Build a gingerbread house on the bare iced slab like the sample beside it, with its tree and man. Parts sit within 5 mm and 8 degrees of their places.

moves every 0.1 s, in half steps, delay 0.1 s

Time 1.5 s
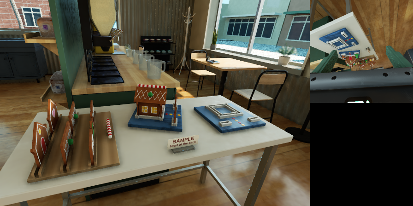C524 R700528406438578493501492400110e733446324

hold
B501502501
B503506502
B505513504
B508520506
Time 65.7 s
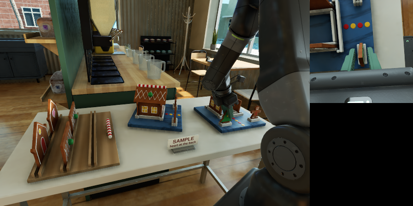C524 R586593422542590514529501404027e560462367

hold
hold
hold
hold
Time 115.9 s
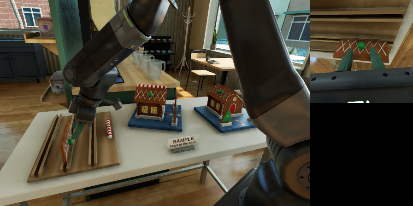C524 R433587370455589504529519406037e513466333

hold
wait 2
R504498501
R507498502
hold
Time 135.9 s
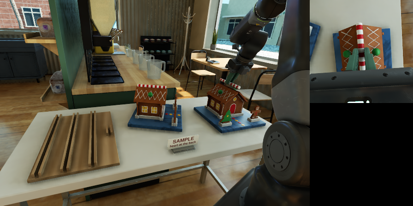C524 R595565459488591539595500530013e577459362

hold
hold
hold
R499500498
R500504500
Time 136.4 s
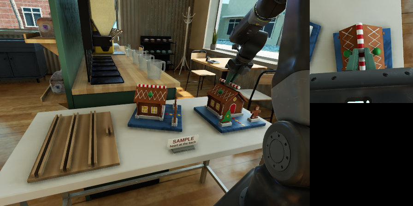C524 R594565458488591539595500530013e577459362

R498508501498500501500
R498508501
R499508498
R499508496
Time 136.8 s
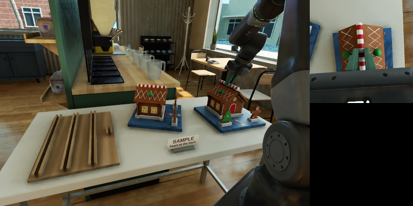C524 R594567459488592538595501530013e577460364

R499508498
R499508498
R499506498
hold
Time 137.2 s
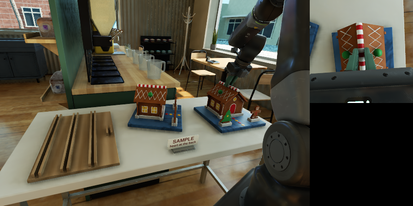C524 R594569459488592538595501530013e578460365

hold
R499502498500500500513
hold
hold
hold
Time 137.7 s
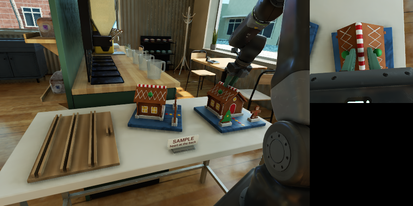C524 R594569459488592538596501530026e578460365

hold
R499496496
hold
hold
hold
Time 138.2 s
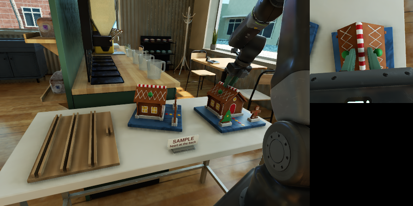C524 R594569459488592538595501530026e578460365

R499484498500500500529
R499466496
R499444490
R499430482
R497424468
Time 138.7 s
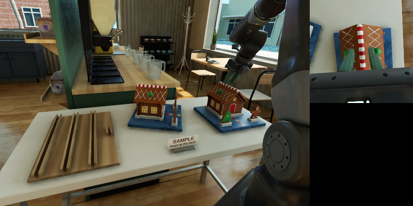C524 R594561458488592538595501530053e577457358

R495428456
R495446441
R496466437
R495484447
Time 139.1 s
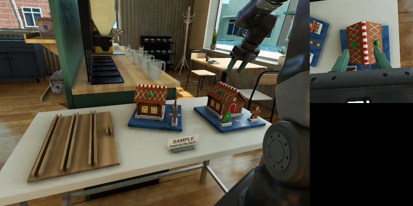C524 R593549449488592538595501530055e576452348

R495494464
R496498480
hold
hold
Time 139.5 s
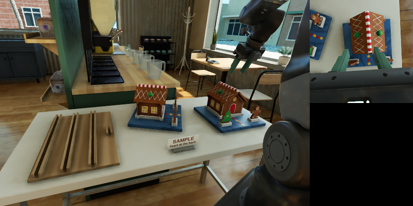C524 R593547441488592538596501530055e575450340

hold
hold
hold
hold
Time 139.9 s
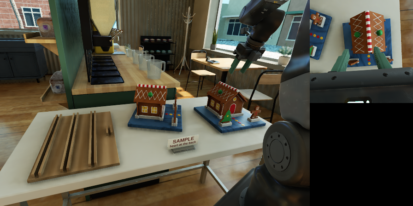C524 R593547441488592538595501530055e575450340

hold
hold
hold
hold
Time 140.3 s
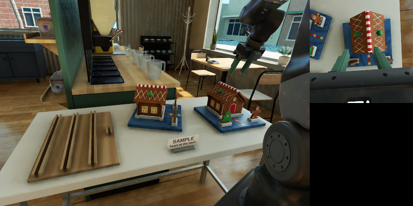C524 R593547441488592538595501530055e575450340

done
